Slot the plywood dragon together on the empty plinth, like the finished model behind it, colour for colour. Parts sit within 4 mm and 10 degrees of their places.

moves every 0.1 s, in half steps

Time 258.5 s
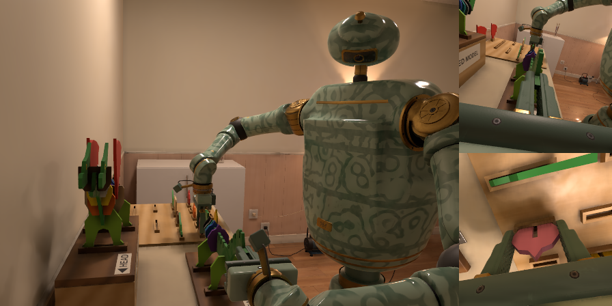C507 R482602533499600499477500597057e513517591 L512567411477498597597501523006e595557370

R501450496500498500500
R499424480500490500500
R499410463500480500500
R499402453500474500500
R500404449500472498500
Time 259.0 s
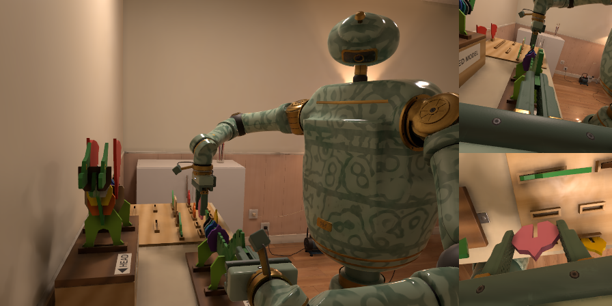C507 R481583527499600499465500594057e512512591 L512567411477498597597501523006e595557370

R501416442501468498500
R501430436502464500500
R505448433500462500500
R507464435500462500500
R510480436500462498500
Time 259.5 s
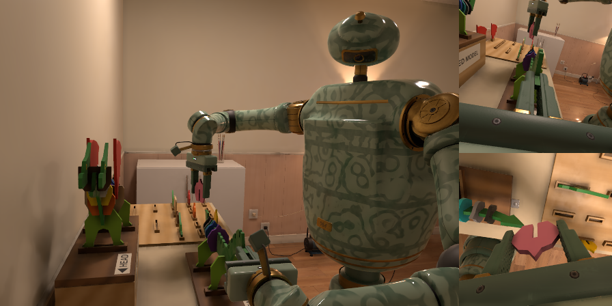C507 R482566510499600500437500578057e502510580 L512567411477498597597501523006e595557370

R510490436500462498500e465494447
R511492436498464500500e467490446
R513492435498464500500e471496445
R516494437500462500500e473498445
R516494439500462500500
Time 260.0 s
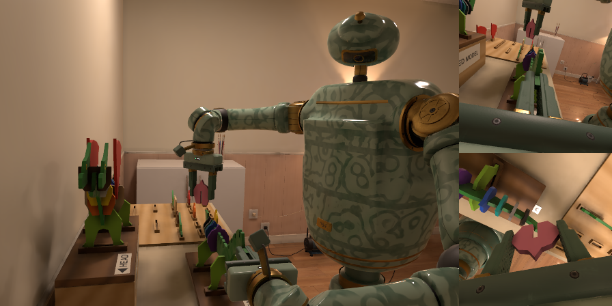C507 R485564493500600500415500552057e493508565 L512567411477498597597501523006e595557370

R518494438498464500500
R518492438498464500500
R521494440500462500500
R523494439500462500500
R525492439498462500500
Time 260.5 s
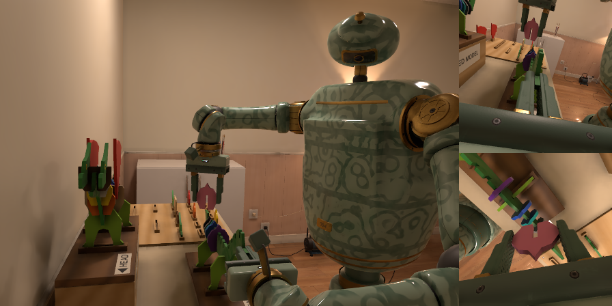C507 R490562477500600500402500520057e488507549 L512567411477498597597501523006e595557370

R525494441498464500500
R527502442498464500500
R529512442500462500500
R534526443500462500500
R532536445498466500500
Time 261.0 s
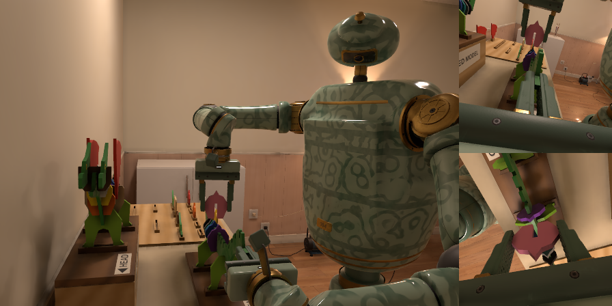C507 R498565461500600500401500486057e486506533 L512567411477498597597501523006e595557370

R521536466498478500500
R507528488
R500516502
hold
hold
